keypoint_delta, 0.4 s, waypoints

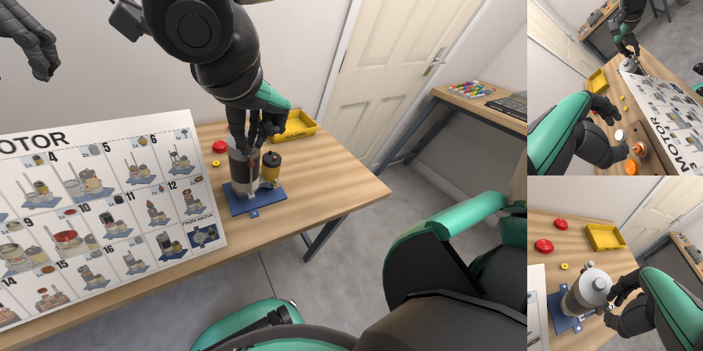R -13 203 256, -1 100 -1, 49 1 87, 16, tips 15 32 124, 24 63 126, 6 62 125, -10 40 66, -21 39 60. L -320 96 255, -1 100 0, -92 -1 -40, 36, tips 15 -21 124, 24 -73 125, 6 -72 125, -10 -40 66, -22 -39 59. Base. Camera 422, 4 74 67, 100 -5 0

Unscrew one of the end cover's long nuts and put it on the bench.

R499502501480501526525501474t500499500i500500500m500500500r500500500l500500500 L500500500496500498504500501t500501500i500500500m500500500r500500500l500500501 B500500500
